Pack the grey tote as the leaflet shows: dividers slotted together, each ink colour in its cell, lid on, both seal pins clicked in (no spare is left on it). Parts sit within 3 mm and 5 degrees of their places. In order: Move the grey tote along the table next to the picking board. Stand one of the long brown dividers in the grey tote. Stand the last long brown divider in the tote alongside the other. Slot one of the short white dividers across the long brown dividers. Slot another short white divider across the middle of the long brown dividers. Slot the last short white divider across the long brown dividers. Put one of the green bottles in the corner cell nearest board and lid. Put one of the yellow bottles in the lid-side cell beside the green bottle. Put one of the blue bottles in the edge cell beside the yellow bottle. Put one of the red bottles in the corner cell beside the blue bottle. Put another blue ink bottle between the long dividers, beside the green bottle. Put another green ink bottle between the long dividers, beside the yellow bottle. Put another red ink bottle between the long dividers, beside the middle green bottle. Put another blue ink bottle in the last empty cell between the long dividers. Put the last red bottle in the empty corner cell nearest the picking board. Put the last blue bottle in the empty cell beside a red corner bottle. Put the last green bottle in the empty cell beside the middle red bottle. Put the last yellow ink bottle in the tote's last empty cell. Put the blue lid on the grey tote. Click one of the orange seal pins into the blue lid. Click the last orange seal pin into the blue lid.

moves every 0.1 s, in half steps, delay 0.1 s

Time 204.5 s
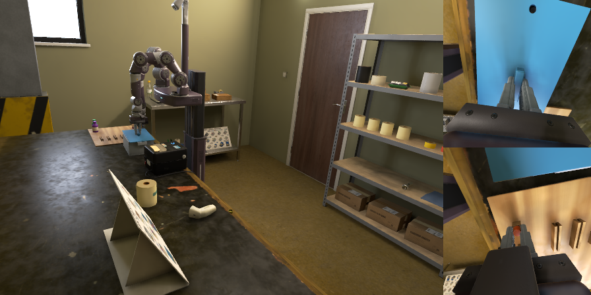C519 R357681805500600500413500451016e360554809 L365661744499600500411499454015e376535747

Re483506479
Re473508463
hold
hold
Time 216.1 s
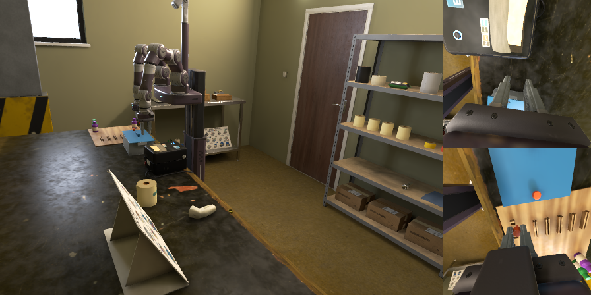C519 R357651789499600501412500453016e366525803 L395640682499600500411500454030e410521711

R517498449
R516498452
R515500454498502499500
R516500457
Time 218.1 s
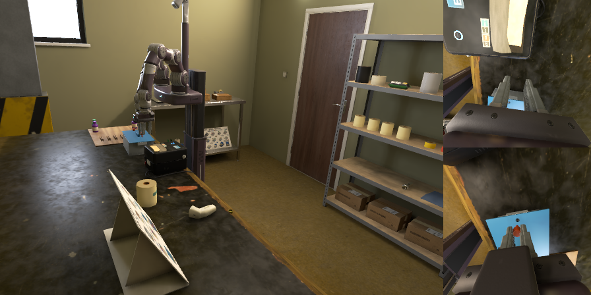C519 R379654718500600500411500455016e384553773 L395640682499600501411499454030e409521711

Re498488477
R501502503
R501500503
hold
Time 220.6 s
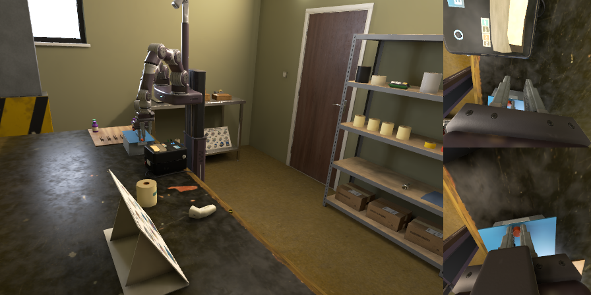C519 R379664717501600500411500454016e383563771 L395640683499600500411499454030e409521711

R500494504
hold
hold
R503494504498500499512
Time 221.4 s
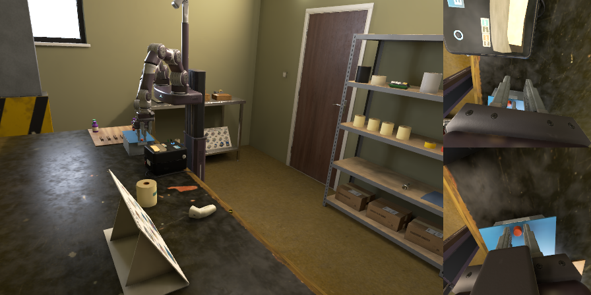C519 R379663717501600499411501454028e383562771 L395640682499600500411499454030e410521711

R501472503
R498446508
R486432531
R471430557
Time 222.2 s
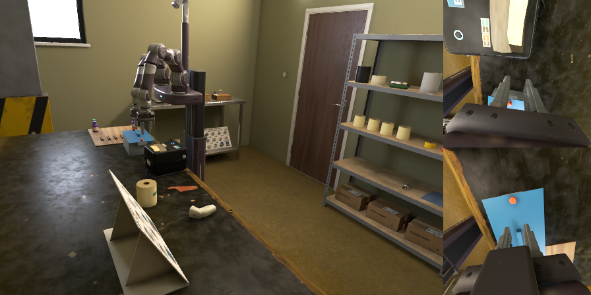C519 R371645731501600498411500454030e379538780 L395640682499600501411500454030e410521711

R459464578
R472472555
R486486531
hold
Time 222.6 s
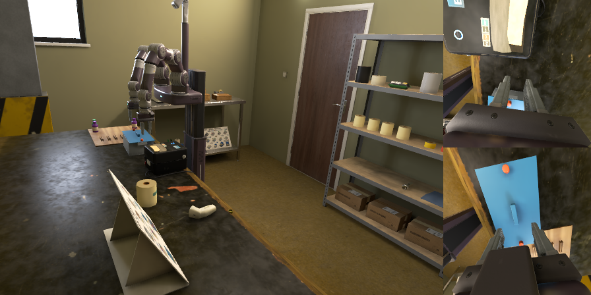C519 R363638746501600499411500454060e374526790 L395640683499600501411500454030e410521711

hold
hold
hold
hold
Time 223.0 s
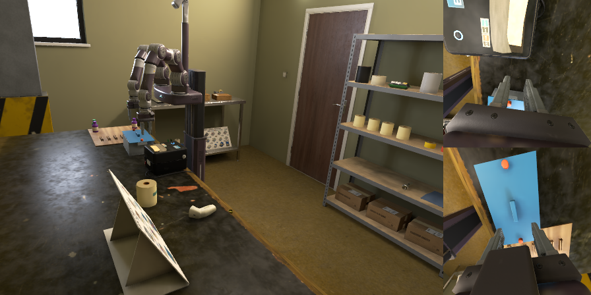C519 R362638747501600500411501454060e373525790 L395640682499600501411499454030e410521711

hold
R500498504
hold
hold
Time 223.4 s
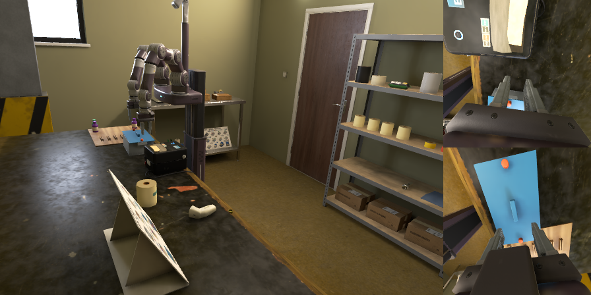C519 R362638747501600500411501454060e373525790 L395640682499600501411499454030e410521711

hold
hold
hold
hold
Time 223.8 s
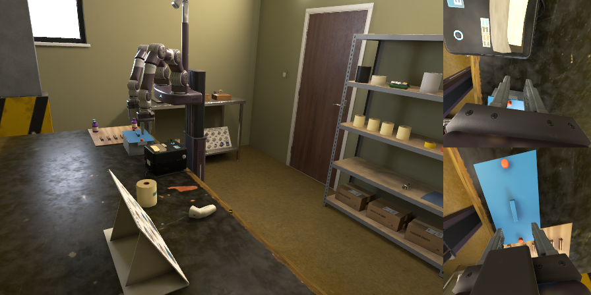C519 R362638747501600500411501454060e373525790 L395640682499600501411499454030e410521711

done
